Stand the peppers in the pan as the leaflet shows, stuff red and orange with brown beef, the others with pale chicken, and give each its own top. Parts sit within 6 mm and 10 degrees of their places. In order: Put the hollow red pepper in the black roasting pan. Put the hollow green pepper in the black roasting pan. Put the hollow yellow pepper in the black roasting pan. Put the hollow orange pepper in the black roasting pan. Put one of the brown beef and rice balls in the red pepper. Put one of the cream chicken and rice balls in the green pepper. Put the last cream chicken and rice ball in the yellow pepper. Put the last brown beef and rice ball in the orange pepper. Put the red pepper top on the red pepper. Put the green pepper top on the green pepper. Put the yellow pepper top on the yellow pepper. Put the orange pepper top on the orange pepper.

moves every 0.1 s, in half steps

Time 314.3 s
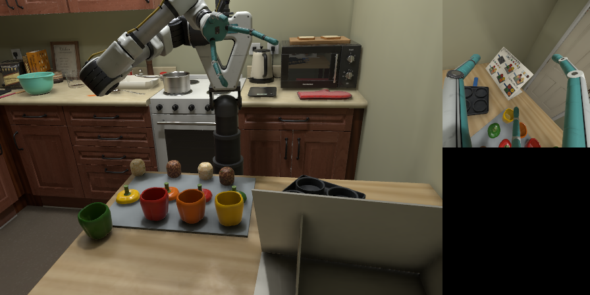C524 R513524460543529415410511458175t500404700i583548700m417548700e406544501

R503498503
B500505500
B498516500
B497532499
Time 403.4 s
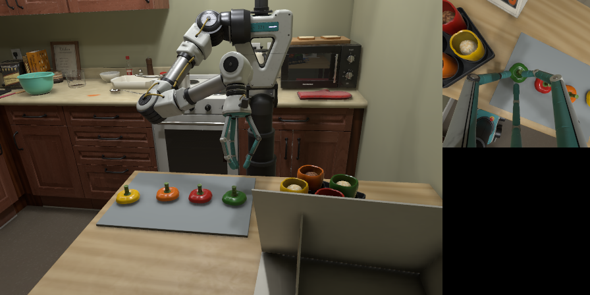C524 R508606462499590456404512525028t500480700i517510700m482510699e437579532

R439504502486548492500e550596580
R437506501486546492500e552584576
R434506500485546494500e550572574
R429508500485546494500e549562571
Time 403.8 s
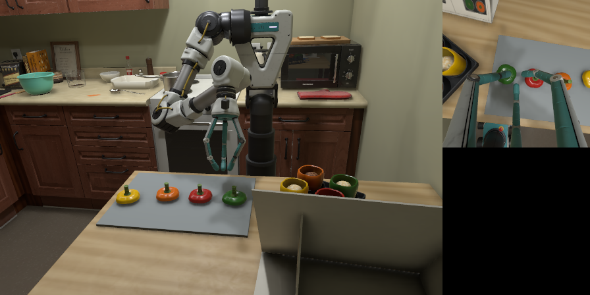C524 R497607461492587451415519548028t500480700i517510700m482510699e446594545

R425508499485546494500e544552569
R423510500488544493500e540546563
R432508499489536496500e539538554
R446506500493526497500e537532543
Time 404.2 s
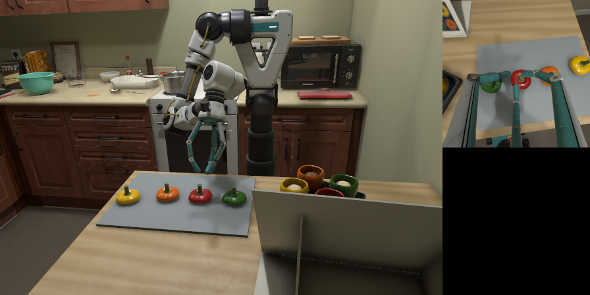C524 R485608461485584448428526564028t500480700i517510700m482510699e453602555

R468504500494516500500e528520528
R485500500e516510515
hold
hold
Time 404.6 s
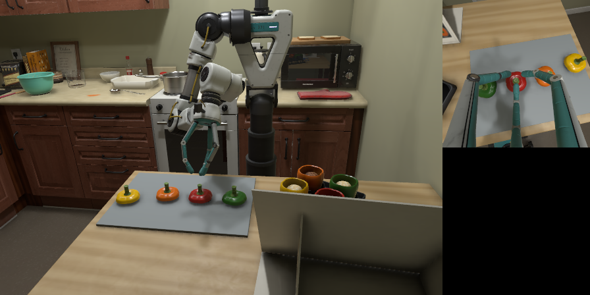C524 R480609460482583448433528568028t500480700i517510700m482510699e457605559

R504498501500500500500
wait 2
R502502501e504504506
R502508501e513508511
R504518501e520512521
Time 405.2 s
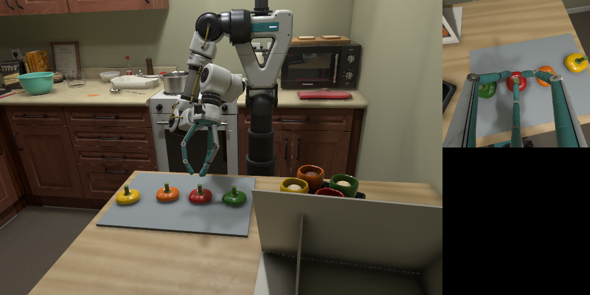C524 R481609460482583448433528568028t500480700i517510700m482510699e458605559

R504526501e524516527
R504534501e532518532
R502538501e540522535
R502538501e540520535
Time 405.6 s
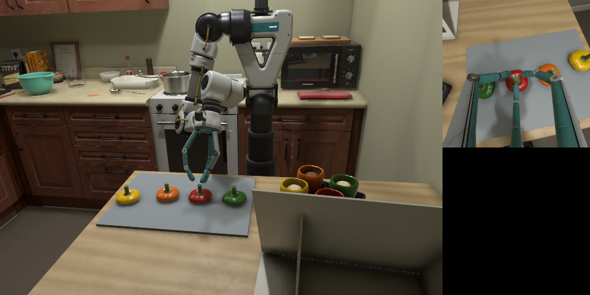C524 R481616460482583448433528568028t500480700i517510700m482510699e463608564

R502532501e533516530
R503526503e528512526
R501518503e526510521
R503516503e528508517
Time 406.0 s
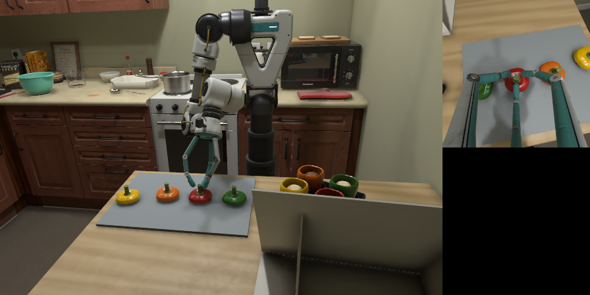C524 R481620460482583448433528568028t500480700i517510700m482510699e469611568

R502512501e526508515
R502508501
hold
hold
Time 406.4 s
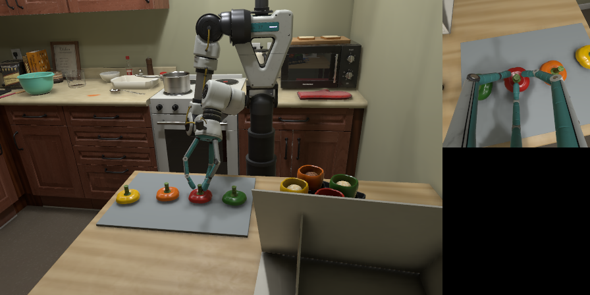C524 R481622460482583448433528568027t500480700i517510700m484509699e473612570

Rt500503500i497498500m501499501
Rt500506500i495497500m503498501
Ri495497500
Rt500506500i495497500m504498501
Rt500506500i495497500m504498500
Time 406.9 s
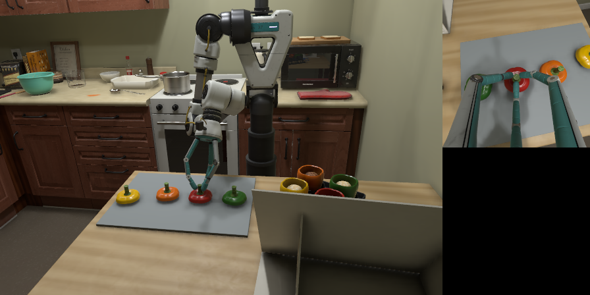C524 R481622460482583448433528568015t500486700i512507700m488507700e473612570

Rt500506500i495497500m505497500
Rt500502499i497498499m503498499
Rt500506497i492495496m508495497
Rt500510495i486492493m512493494
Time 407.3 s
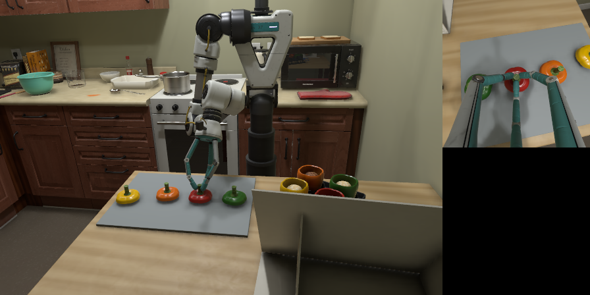C524 R481622460482583448433528568011t500488700i510506700m490506700e473612570

Rt500512495i484491493m514492494
Ri485491494
Ri486490494
hold
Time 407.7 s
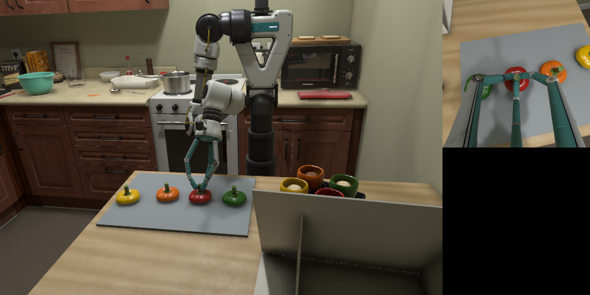C524 R481622460482583448433528568010t500489699i510506700m491506699e473612570

hold
R504484501e519502495
R506466500500498500500e544504485
R523442496500492500500e561502466
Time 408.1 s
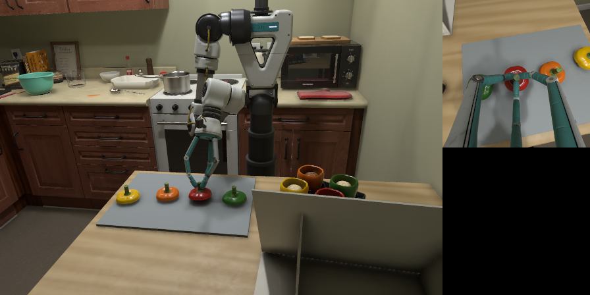C524 R481620460482583448432528568010t500489699i510506700m491506699e475612569

R543426489500484500500
R569420478499476502500
R589424471499468502500
R606436466500462500500e527480425
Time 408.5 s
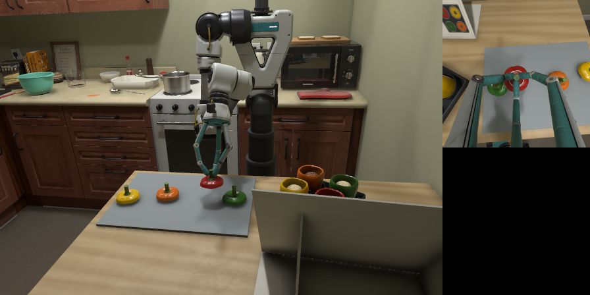C524 R492607456489583445423528558010t500489699i510506700m491506699e483611559

R613446465500458500500e525478430
R613456465500456500500e520478437
R611464464500454500500e523478442
R611470464501454498500e521478446
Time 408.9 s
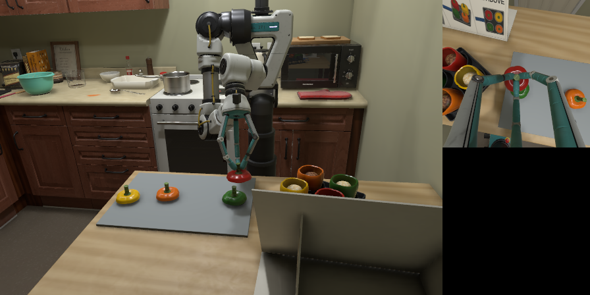C524 R512600450503583445411527537009t500489699i510506700m491506699e488607548

R609474463501452498500
R609478463499452497500
R612482462498452499500t500510497i486489494
R614484461498454499500e522472450
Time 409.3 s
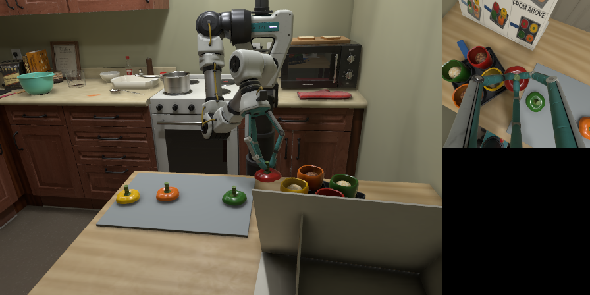C524 R531597443518583447405528512010t500489699i510506700m491505699e492603540

R619486461500454500500e523468447
R619490459501456498500e525466448
R622494458501458498500e532464450
R619498459499464497500e535466456
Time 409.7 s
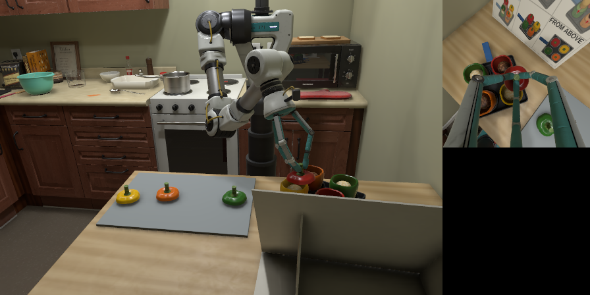C524 R549596438529584453404528491009t500489699i510506700m491505699e497597531

R609500463498470499500
R588502472498478499500
R564502480498486499500
R538500491498492499500
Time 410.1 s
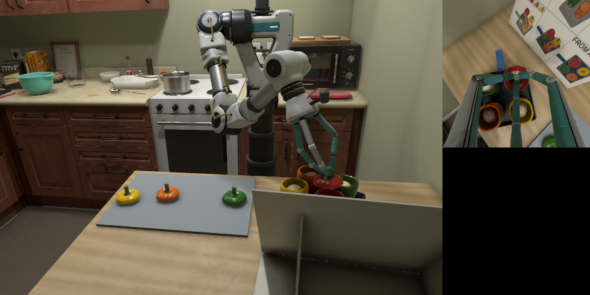C524 R566596432536583458407528476009t500489699i510506700m491505699e503592525

hold
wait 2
R502498501
hold
R502504501502500501500
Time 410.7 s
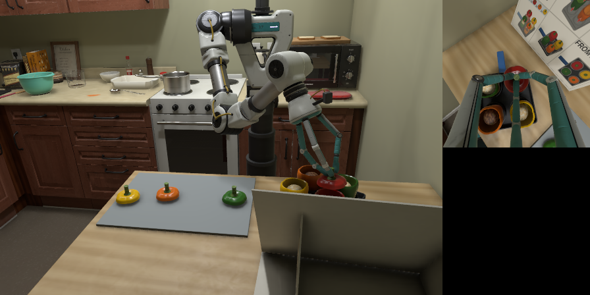C524 R567597432536583458407528475009t500489699i510506700m491505699e504592525

R503516499505500504500
R503530499508500507500
R503542499508500507500i486488493m513493495
R503542499506500507500
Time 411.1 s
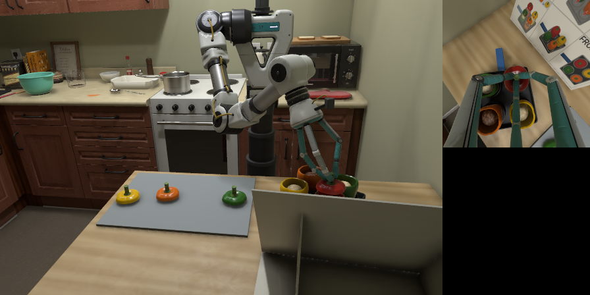C524 R567600431534585460407527476009t500489699i510506700m491505699e504591524

R502536501
R502524501t500505499i493495497m506497498
R501514503t500501500i500501500m499500500
R501506503500500500500t500499500i501501500m499501500
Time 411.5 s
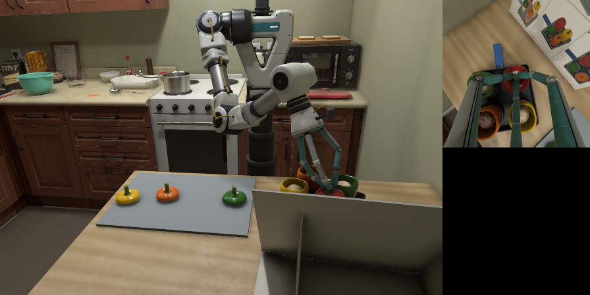C524 R567606431533587462406525477011t500488700i511506700m491506699e504592525

Rt500499499i501501500m498501500
Rt500498500i501500500m498501500
Rt500498500i502501500m498501500
Rt500496500i504502500m496502500
Ri503502500
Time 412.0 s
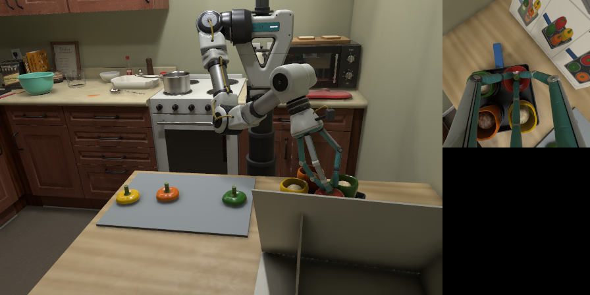C524 R567607431533587462406525477018t500485699i514508700m488507699e504593525

hold
R503496503m497502501
R504484501m497502501
R499468504t500497501i502501500m494503501e497488486
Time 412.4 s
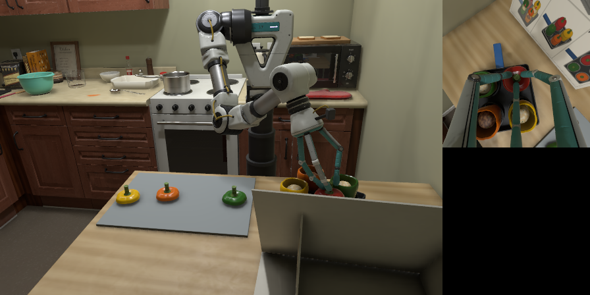C524 R567606431533587462406525477023t500483699i516509700m484509700e504592525

R476454512t500497500e485492488
R447450524498502499500m498501500e471502497
R414466539498506499500m501500500e454522518
R391486547499508497500e440536539
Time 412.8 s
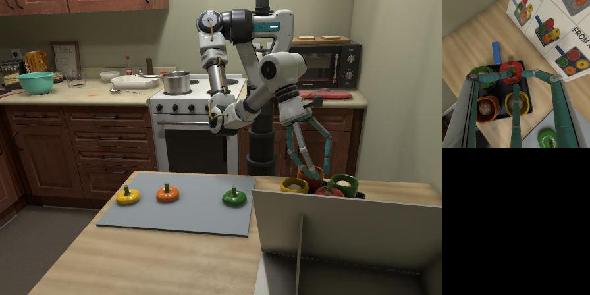C524 R558599435533586461406526478029t500480699i517510700m482511700e500593525

R380504554499510497500e432544553
R375514554496510499500
R377520557496510499500
R377524557496510499500
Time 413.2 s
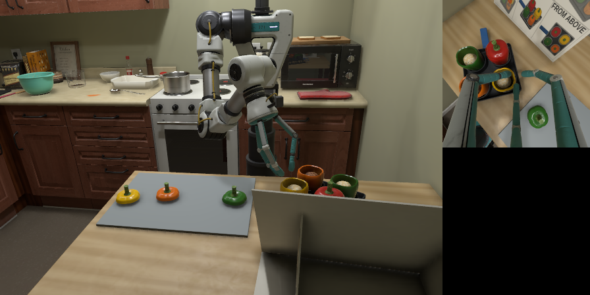C524 R536601443532585457405527483028t500480699i517510700m482511700e489601535

R379526556496510499500
R380528554496510499500e427532581
R383528551498510499500e428526579
R390526549498508499500
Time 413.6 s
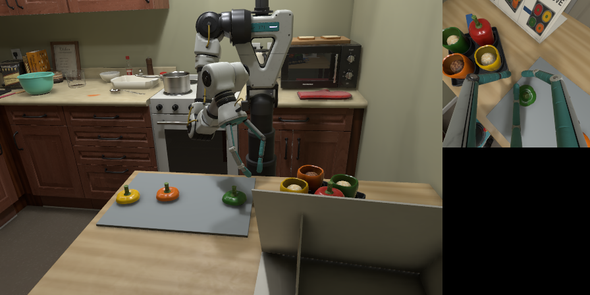C524 R519605451531583454405528487028t500480699i518510700m482511700e477607549

R414520539
R439514530500504500500
R467506517
hold
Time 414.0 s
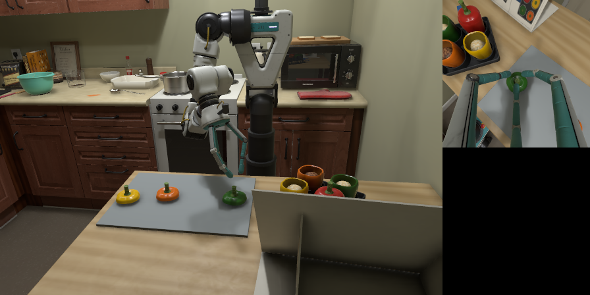C524 R506609456530583453405529490028t500480699i518510700m482511700e471608557

hold
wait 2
R504508501
R504520501
R504538501
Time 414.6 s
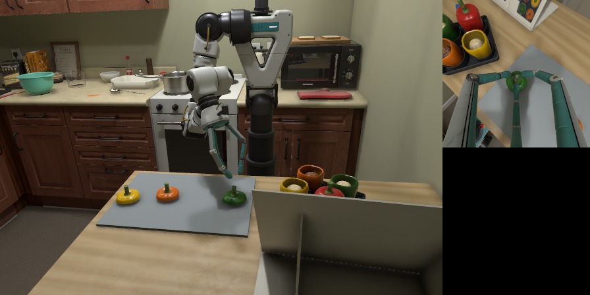C524 R505609456530583453405528490028t500480699i518510700m482511700e471609558

R502550501
R503550499
R504546501
R504534501
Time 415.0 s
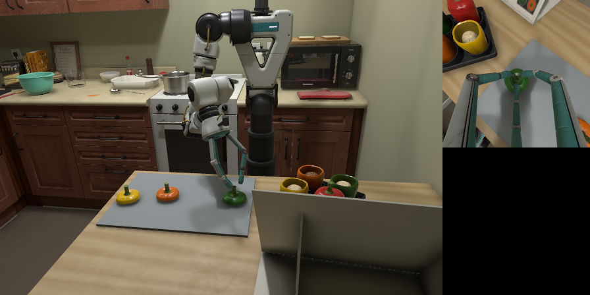C524 R506618456530583453405529490028t500480699i518510700m482511700e471610563

R503526503
R501514503
hold
R502502501
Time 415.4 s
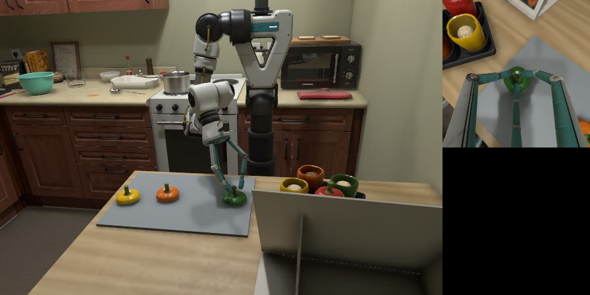C524 R506622456530583453405528490027t500480699i518510700m484509699e471611566

Rt500502500i497498499m501499500
Rt500504500i495497499m503498500
Ri495497500m503498501
Rt500504500i496498500m503498500
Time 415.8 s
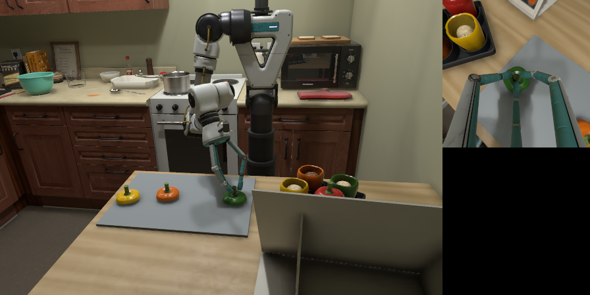C524 R506622456530583453405528490018t500483699i513507700m488507699e471611566

Rt500504500i496498500m504498500
Rt500504500i496497500m504498500
Rt500504500i496497500m504498500
Rt500502499i496498498m503498498
Rt500506498i491495496m508495497
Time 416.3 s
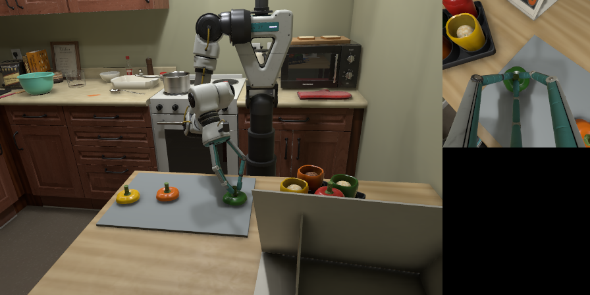C524 R506622456530583453405528490012t500487700i511506700m490506700e471611566

Rt500510496i486492493m513493494
Ri487492494
hold
hold
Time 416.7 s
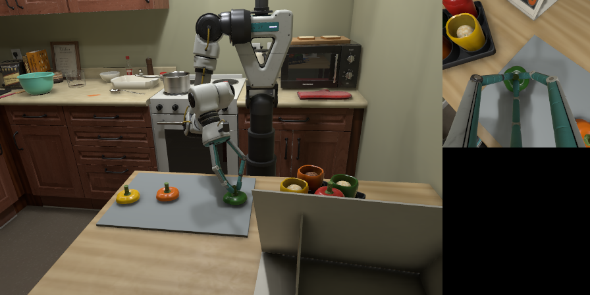C524 R506622456530583453405528490010t500488699i509506699m491505699e471611566

R502484501
R506468502
R519442501e502492467
R539424500500502500500e515490450
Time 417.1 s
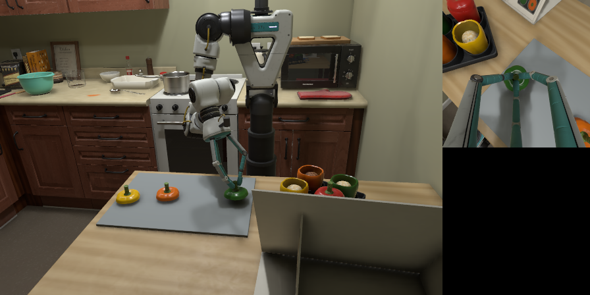C524 R507616456530583453405529490010t500488699i509506699m491505699e471610563

R565416498500504500500e535488434
R588416496500506500500e555488427
R605424494500508500500e569486428
R614432494500508500500e576484433
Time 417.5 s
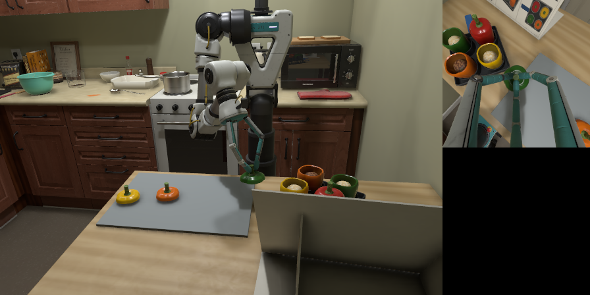C524 R518605455528583452404529493010t500488699i509506699m491505699e479608552

R621444494500510500500e581482442
R624454495500510500500e583480447
R629462495500510500500e584478456
R631466496500508500500e584476460
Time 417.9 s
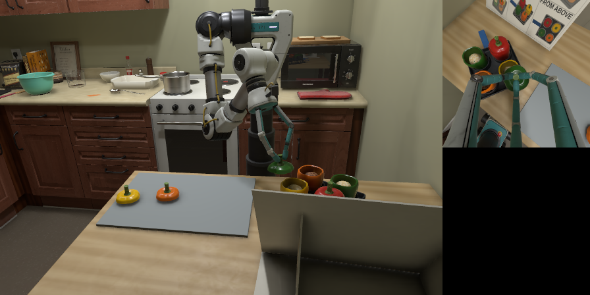C524 R541596454525583451404529499010t500488699i509506699m491505699e493605543

R631474496500508500500e586474467
R631480496500508500500i488491495e584474473
R633488495498508499500e581474480
R631494494498508499500e577474485
